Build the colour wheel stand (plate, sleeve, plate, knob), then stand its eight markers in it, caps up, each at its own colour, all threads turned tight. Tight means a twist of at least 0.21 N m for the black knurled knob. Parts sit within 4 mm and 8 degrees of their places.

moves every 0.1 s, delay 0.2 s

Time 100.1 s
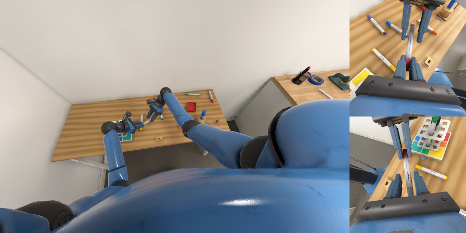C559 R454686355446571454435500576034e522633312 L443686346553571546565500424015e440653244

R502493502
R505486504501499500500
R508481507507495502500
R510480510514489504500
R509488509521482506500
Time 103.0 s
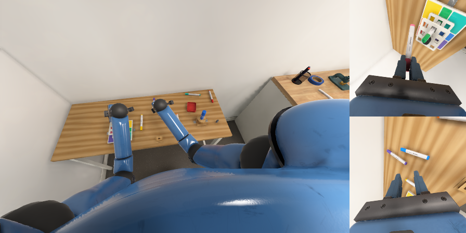C559 R467681375478584550558553438034e529648285 L398655347436571530510546412015e442650259

R503500505519473477500 L475512497479497500500
R503499505518475477500 L485515497489499499500
R504499505517477477500 L496513498
R505499506516480479500 L501508499500500500500
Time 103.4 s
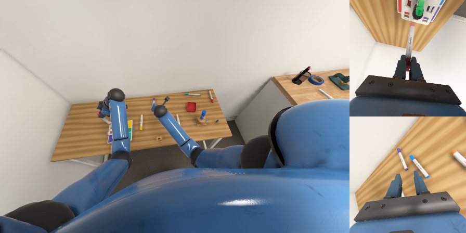C559 R469681378480574564591539484034e532650280 L385656345430571492514503401015e438642275

R505500506513484482500
R505500506508489488500
R504500507505494494500
R503500504
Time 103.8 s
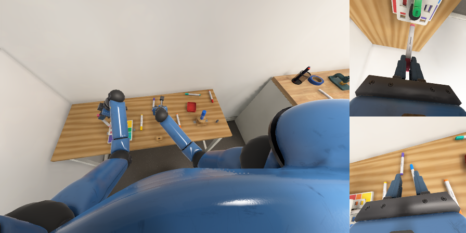C559 R471681381480563575597504522034e535651277 L384659345430571490514500401015e437642276

hold
hold
R500499500
hold
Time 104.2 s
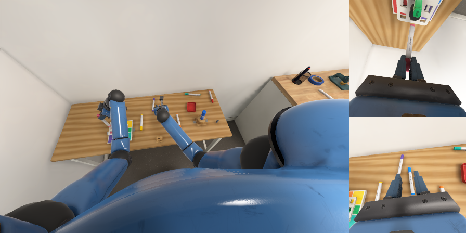C559 R472681382480561576597500525034e535651276 L384659345430571490514500401015e438642276

hold
R500499500
hold
hold
hold
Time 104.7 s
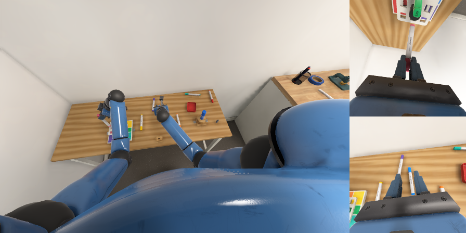C559 R472681382480561576597501525034e535651277 L384659345430571490514500401015e438642276

L500504500
L500510500501500501500
L500514499
L500516499
L500514500
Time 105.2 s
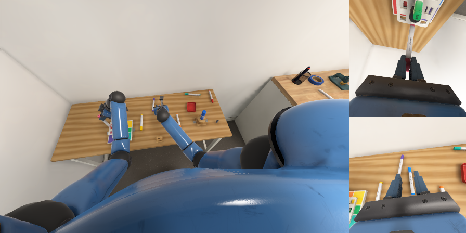C559 R472681382480561576597501525034e535651277 L384662345430570490514501401015e438642275

L500512500
L500511500
L500512500
L500516500
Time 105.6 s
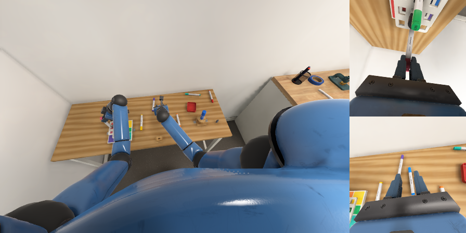C559 R472681382480561576597501525034e535651277 L384669345430570490514501401015e438643273

L500521500
L500524499
L500523499
L500518500
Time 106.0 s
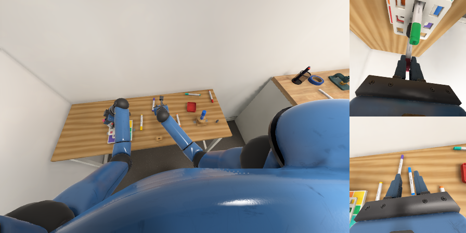C559 R472681382480561576597501525034e535651277 L384678345430570490514501401015e438644272

L500512500
L500508500
L501505500
L500502500
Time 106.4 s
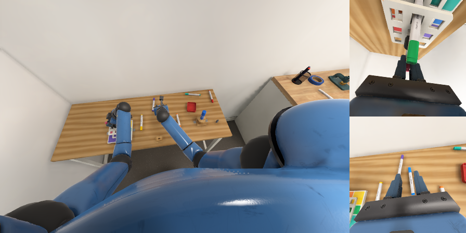C559 R472681382480561576597501525034e535651277 L384685345430570490514501401015e438644272

L500501500
hold
hold
L500500500500500500510
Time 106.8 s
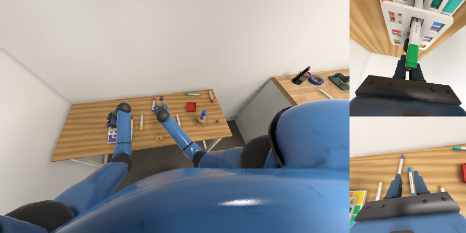C559 R472681382480561576597501525034e535651277 L384686345429570490514501401015e438644272

L500500500500500500508
hold
hold
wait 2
R500500501 L501498500
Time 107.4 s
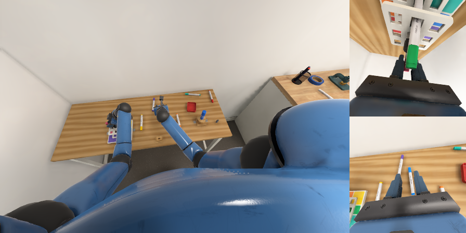C559 R472681382480561576597501525034e535651277 L384686345429570490514501401023e438644272

R499501504 L503493500
R498505507 L506486500
R498517506 L511473501
R500529502500500499504 L515465501504499500500
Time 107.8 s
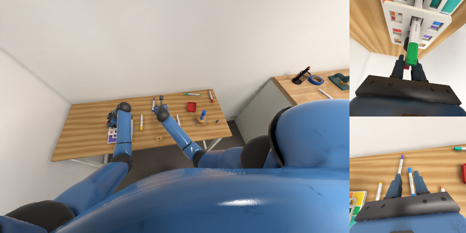C559 R471682384480561576597501525034e534651278 L385682345430570491514501401023e439644272

R501537497 L514473496517496500500
R502539494 L510487490530492500500
R501534494 L506496489535491498500
R500526497 L504499491536491494500
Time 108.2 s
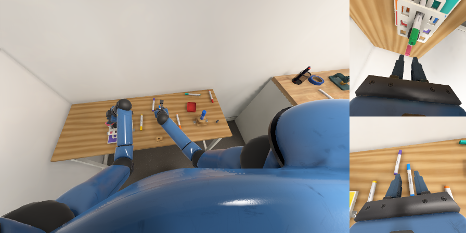C559 R471695384481562576597500525038e534651278 L390672344430571500518519404023e440646268

R499518500 L504501492535491489500
R499511503 L504502493533491486500
L505502493532491483500
L506502493530491479500
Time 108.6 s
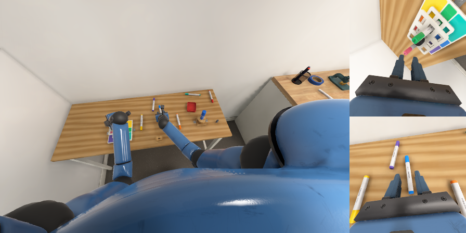C559 R471706384480562576597500525038e533650280 L393671340438571533540565435023e443653245

L506502492527491476500
L506502491524491473500
L507502491521491471500
L508502491518491469500
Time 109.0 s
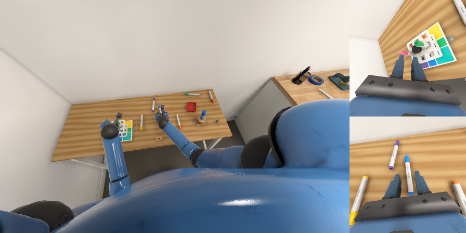C559 R471706384480562576597500525038e533650280 L395672337458571557571564472023e445654231

L508502491514491467500
L508502490510492467500
L508502489506494471500
L507502489504495477500
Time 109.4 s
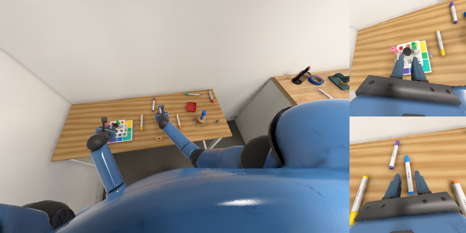C559 R471706384480562576597500525038e533650280 L399673332485571569597525495023e448654226

L507501489502497485500
L506501490500498492500
L504500495
L501500498
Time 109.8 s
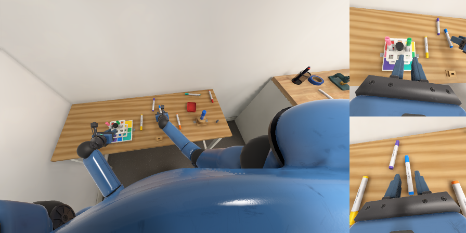C559 R471706384480562576597500525038e533650280 L402674327499571571600500501023e450653225

hold
R500500500
hold
hold
hold
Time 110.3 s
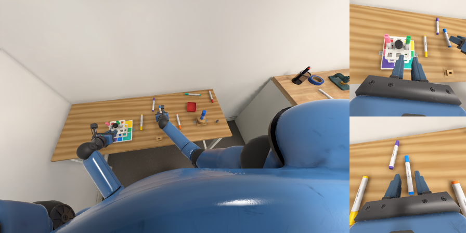C559 R471706384480562576597500525038e533650280 L402674327499571571600500501023e450653225

R501500499
hold
R500500500
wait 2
R499507503
R498515506
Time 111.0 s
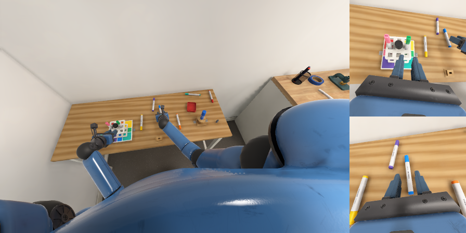C559 R471706384480562576597500525038e533650280 L402674327499571571600500501023e450653225

R498517507
R498515508
R499512506
R499508503
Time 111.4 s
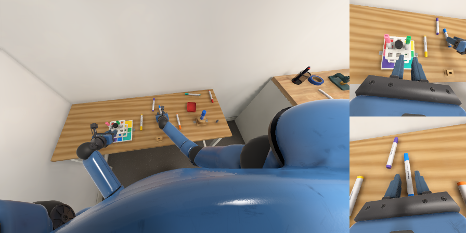C559 R471713387480562576597500525038e529648284 L402674327499571571600500501023e450653225

hold
R500500500
hold
R500500500500501500462
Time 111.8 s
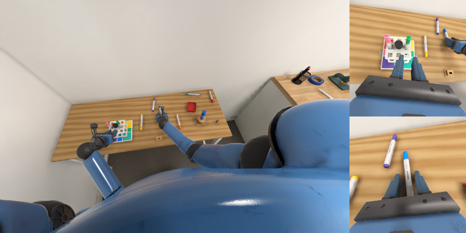C559 R470715388480562576597500525038e528648286 L402674327499571571600500501023e450653225

hold
hold
hold
hold
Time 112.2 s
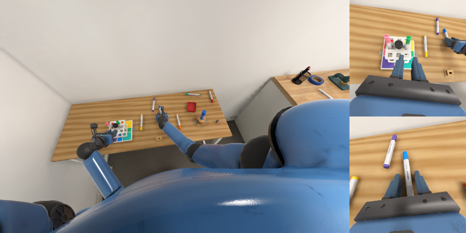C559 R470716388481562576597500524027e528647286 L402674327499571571600500501023e450653225

hold
hold
hold
R500499500
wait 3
R500493500500500501500
R500485500499502502500
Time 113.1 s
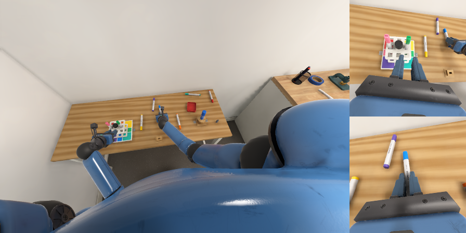C559 R470715388481562576597500524015e528647286 L402674327499571571600500501023e450653225

R501480500494510509500
R501478499490519516500
R502481498487524520500
R501485498486527522500
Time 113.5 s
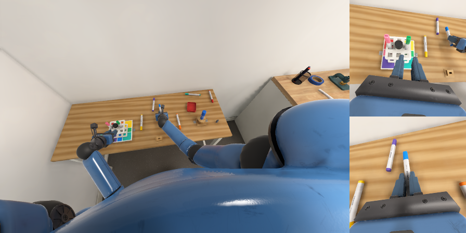C559 R471709388483564575598511513015e529648285 L402674327499571571600500501023e450653225

R501489499485528522500
R501490499485529522500
R501491499485529521500
R500491498485529520500
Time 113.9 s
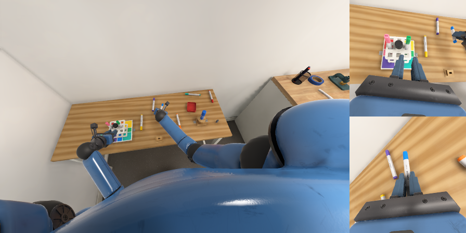C559 R471702387489575565585541468015e527647288 L402674327499571571600500501023e450653225

R500490498485530519500
R501490498485531519500
R500490498485531518500
R499490497485531517500
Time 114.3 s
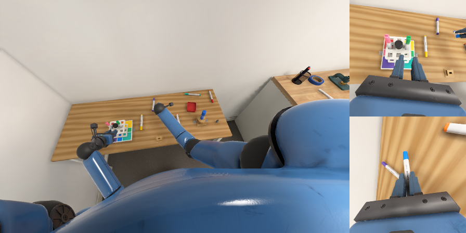C559 R471698386490585551546549426015e525644293 L402674327499571571600500501023e450653225

R500490497484531516500
R500490497483532515500
R499490496483532514500
R498489496482532514500
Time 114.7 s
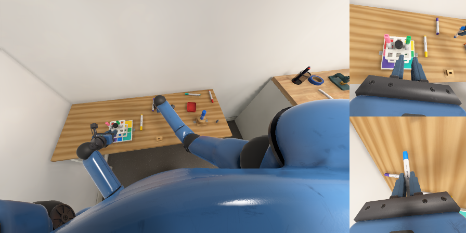C559 R471694385488593534492534406015e523641300 L402674327499571571600500501023e450653225

R497489495481532513500
R497489494481531511500
R496491491480531510500
R495493489479532509500
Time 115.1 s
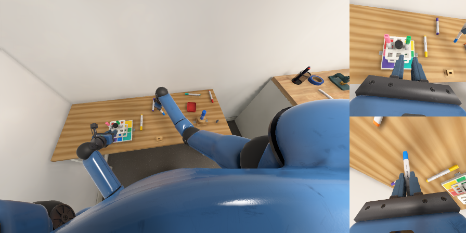C559 R470689383480597515443501418015e522637306 L402674327499571571600500501023e450653225

R493496486478531508500
R492498486477531507500 L501500501500500500515
R492499486476530506500 L506500503500501500500
R492499486475529505500 L513499506500503500500
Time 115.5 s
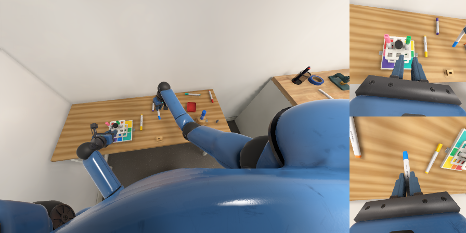C559 R467687378470595495414471458015e523634311 L402674327499571571600500501023e450653225

R493499486474529503500 L524499511500512500500
R493499485473528502500 L535499515500522500500
R492499485472526501500 L541499517500530499500
R491498486471525500500 L543500517500534499500
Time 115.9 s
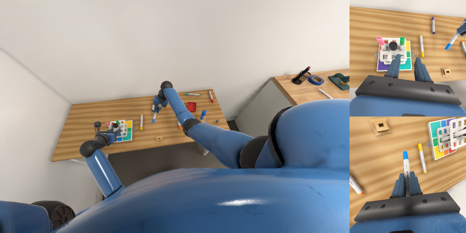C559 R464687372459588478409459507015e523632314 L408674330505571570600500493038e449653226

R490498485470523498500 L542501516500536500500
R490498482470521497500 L540502514500534500500
R490498480473517497500 L536503513500527499500
R490498479478513498500 L530505512500518499500
